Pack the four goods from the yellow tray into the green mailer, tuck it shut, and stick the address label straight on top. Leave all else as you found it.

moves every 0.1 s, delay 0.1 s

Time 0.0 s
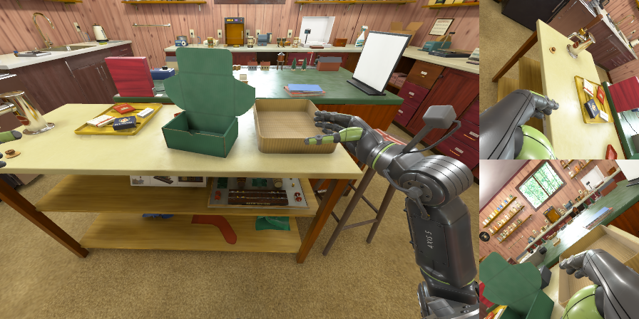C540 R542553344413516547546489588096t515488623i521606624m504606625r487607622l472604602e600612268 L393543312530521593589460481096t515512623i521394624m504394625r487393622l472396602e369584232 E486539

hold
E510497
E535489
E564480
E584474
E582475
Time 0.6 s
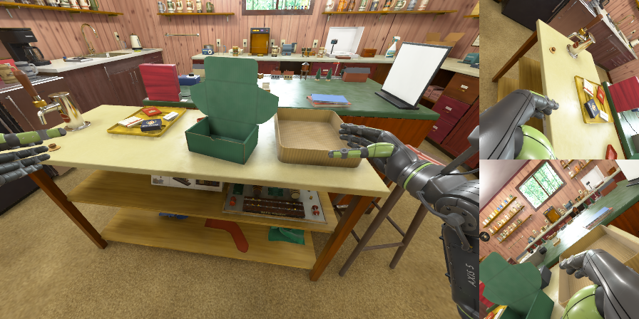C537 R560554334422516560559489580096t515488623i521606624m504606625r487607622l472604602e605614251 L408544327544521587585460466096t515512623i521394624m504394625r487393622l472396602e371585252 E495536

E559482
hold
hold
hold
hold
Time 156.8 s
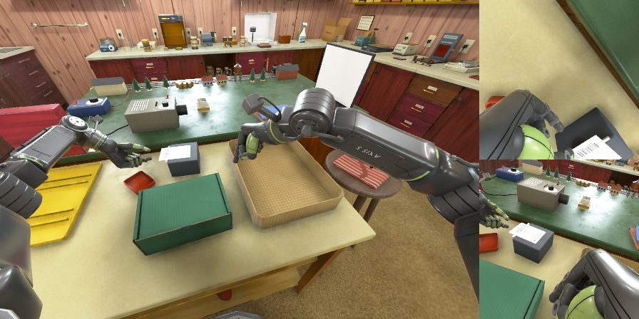C542 R495578335457589487470500595000t521544580i518548624m506543575r490540566l478539560e592558291 L410605378597517517517401503013t515473624i515434626m506457574r490460566l479461560e387567295 E510541

L503497499
L506496500
L512497501
L517498502
L520500502e501499502
L520501502
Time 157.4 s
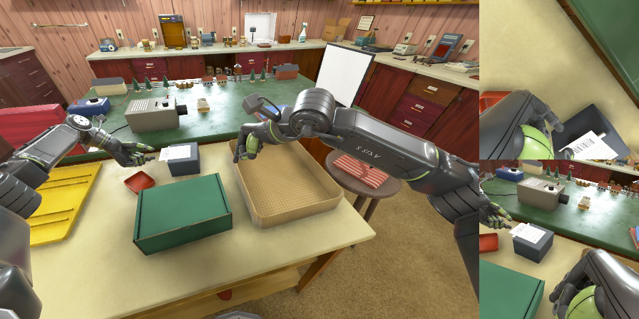C542 R495578335457589487470500595000t521544580i518548624m506543575r490540566l478539560e592558291 L414605379597517517517401503013t515473624i515434626m506457574r490460566l479461560e387568295 E510541

L517501502
L513501501
L509500500
L506499499
hold
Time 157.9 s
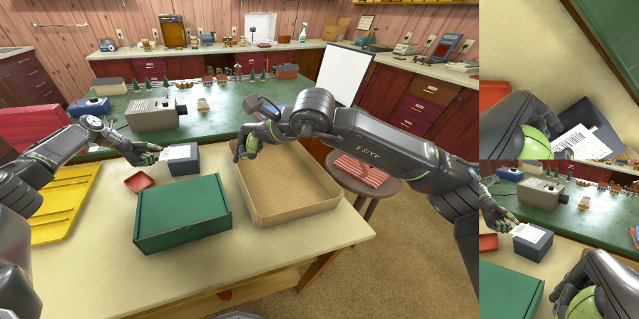C542 R495578335457589487470500595000t521544580i518548624m506543575r490540566l478539560e592558291 L422606380597517517517401503013t515473624i515434626m506457574r490460566l479461560e387568295 E510541

hold
Lt500496500i500506500
L501499499
Lt500496500i501507500
Lt500496500i501507500
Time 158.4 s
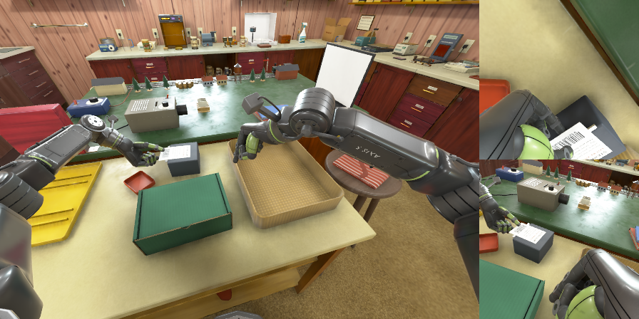C542 R495578335457589487470500595000t521544580i518548624m506543575r490540566l478539560e592558291 L423606380597517517517401503007t515470624i515439626m506457574r490460566l479461560e387568295 E510541

Lt500496500i501506500
Lt500496500i501507499
Lt500496500i501506499
Lt500496500
Lt500496500i500502500
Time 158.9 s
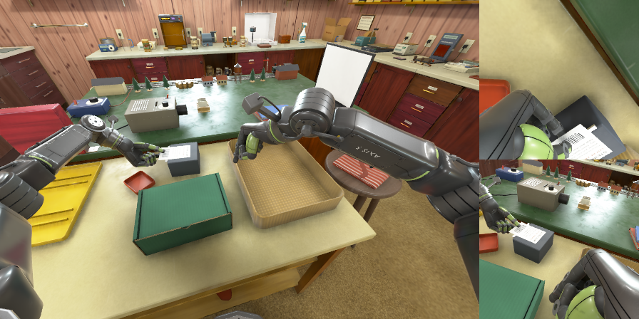C542 R495578335457589487470500595000t521544580i518548624m506543575r490540566l478539560e592558291 L423606380597517517517401503000t515464624i517448625m506457574r490460566l479461560e387568295 E510541

Lt500495500
Lt500497499i500503499
Lt501492497i502508497m500500498r500500498l500500498
Lt501488495i502513494m500500497r500500497
Lt501487495i502513494m500500497l501500497
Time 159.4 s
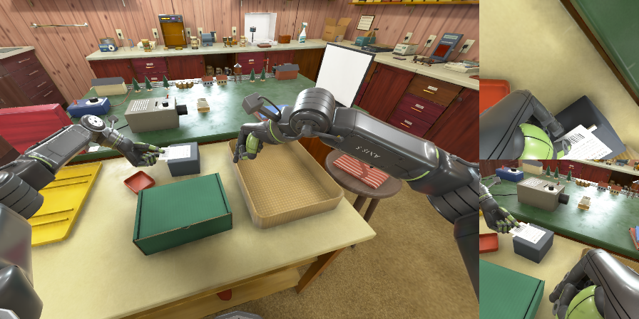C542 R495578335457589487470500595000t521544580i518548624m506543575r490540566l478539560e592558291 L423606380597517517517401503000t515462624i517449625m506457574r490460566l479461559e387568295 E510541

Lt501486495i502513495m500500497r500500497
Lt501487495m500500497r500500497l501499498
Lm500500497r500500497l501500498
Lm500500497r500500497l500500498
Lm500500497l500500498
Lm500500497r500499497l500500498
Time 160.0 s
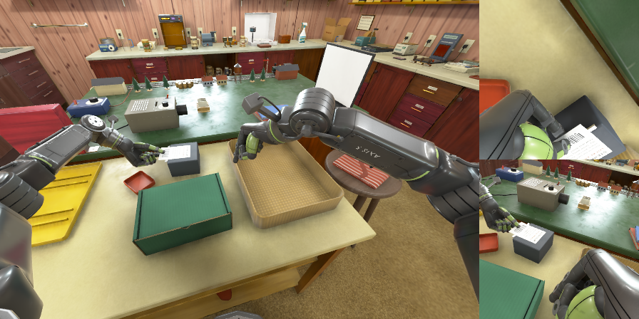C542 R495578335457589487470500595000t521544580i518548624m506543575r490540566l478539560e592558291 L423606380597517517517401503000t515461624i517450625m506456567r491460560l479460554e387568295 E510541

R498501498 L501497499
R495504497 L501495499m500499497l500499498
R490508496 L501491499r499499498
R486512495 L501488499
R482515493500499500500 L500483499
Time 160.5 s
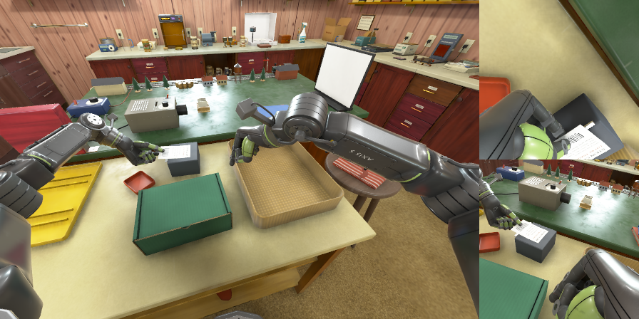C542 R492580334457589487470500595000t521544580i518548624m506543575r490540566l478539560e591559292 L423605381597517517517401503000t515460624i517450625m506456563r490459557l479459552e387567295 E510541

R480517493 L499479499r500498499l500499499
R480517494 L498474498
R484514495 L498472497
R489509496 L499470493
R493505496 L502472486500499500500
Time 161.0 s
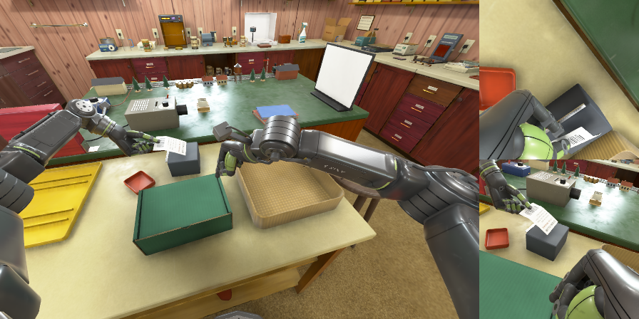C542 R482589331457589486469500595000t521544580i518548624m506543575r490540566l478539560e584564295 L422594380597517517517402503000t515460624i517450625m506455563r490457556l478458551e386563295 E510541

L507477477500498501500
R500500498500499500500 L513483468500498501500
L519489460500498502500
R501499499 L523493454500497502500
L525495452499497502500
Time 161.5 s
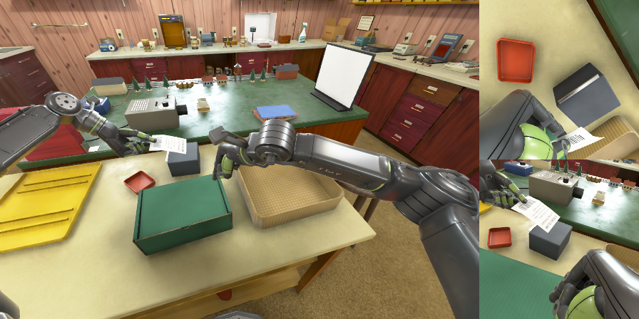C542 R480590331457589486468500595000t521544580i518548624m506543575r490540566l478539560e583564296 L427584365596521521520402504000t515460624i517450625m506455563r490457555l478458551e376560282 E510541

L525495452499498501500
L525494453500498501500
L524494454500498502500
L524495453499498502500
L524495453499498502500
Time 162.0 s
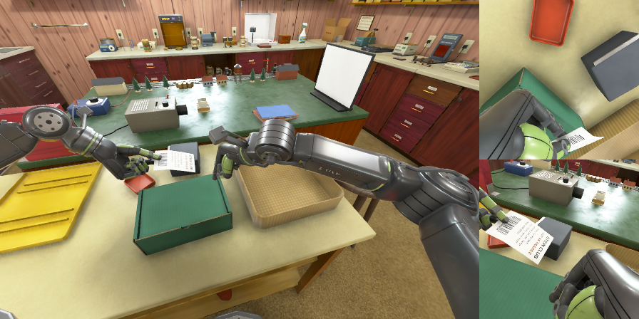C542 R480590331457589486468500595000t521544580i518548624m506543575r490540566l478539560e583565296 L440582340593524527524403506000t515460624i517450625m506455563r490457555l478458551e368555262 E510541

L522495458499498502500
L519495464499498501500
L514496474
L509498483500500500500
L504498492
